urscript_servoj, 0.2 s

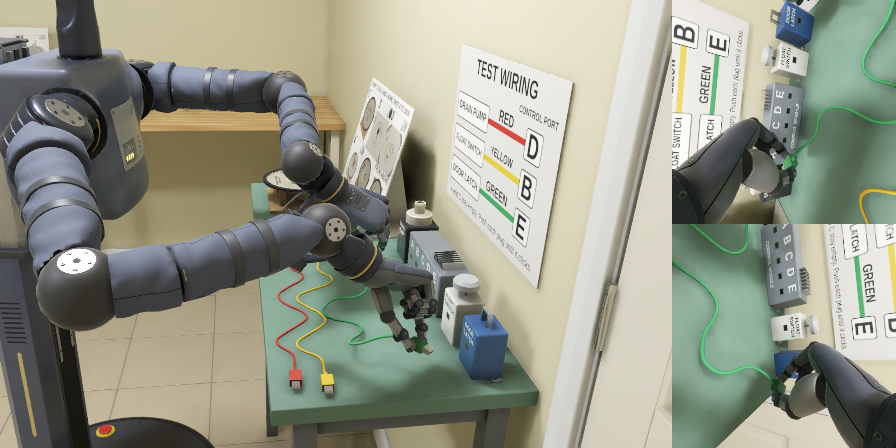R joints 52 61 -53 99 52 -51 -17, 627 -357 66, 38 -39 -84, 72 70 0, 6, tips 16 31 124, 16 59 125, 6 44 64, -10 41 57, -21 41 52. L joints 91 -2 -101 83 45 -86 54, 581 -68 84, 23 50 -84, -90 43 1, 5, tips 16 -31 124, 16 -59 125, 7 -44 64, -10 -41 57, -21 -41 52. Torso joints 676. Camera 484 -1137 566, 2 92 -38, 100 -1 3
servoj([0.9023, 1.0706, -0.9287, 1.7294, 0.9003, -0.8947, -0.3054]) # right
rq_move(239) # right
set_thumb([0.016, 0.031, 0.124]) # right
set_index([0.016, 0.059, 0.125]) # right
set_middle([0.006, 0.044, 0.064]) # right
set_ring([-0.010, 0.041, 0.057]) # right
set_little([-0.021, 0.041, 0.052]) # right
servoj([1.5821, -0.0408, -1.7712, 1.4409, 0.7777, -1.5080, 0.9491]) # left
rq_move(241) # left
set_thumb([0.016, -0.031, 0.124]) # left
set_index([0.016, -0.059, 0.125]) # left
set_middle([0.007, -0.044, 0.064]) # left
set_ring([-0.010, -0.041, 0.057]) # left
set_little([-0.021, -0.041, 0.052]) # left
set_torso([0.676])

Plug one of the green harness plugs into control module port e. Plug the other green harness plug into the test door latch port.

servoj([0.9238, 1.0959, -0.9546, 1.6657, 1.1594, -0.7962, -0.6441]) # right
rq_move(255) # right
set_thumb([0.017, 0.045, 0.120]) # right
set_index([0.018, 0.046, 0.121]) # right
set_middle([0.006, 0.045, 0.063]) # right
set_ring([-0.010, 0.042, 0.057]) # right
set_little([-0.021, 0.042, 0.051]) # right
servoj([1.4965, -0.0396, -1.6815, 1.4182, 0.6676, -1.3989, 0.7567]) # left
rq_move(255) # left
set_thumb([0.016, -0.046, 0.120]) # left
set_index([0.018, -0.045, 0.120]) # left
set_middle([0.007, -0.045, 0.063]) # left
set_ring([-0.011, -0.041, 0.057]) # left
set_little([-0.021, -0.041, 0.051]) # left
set_torso([0.681])
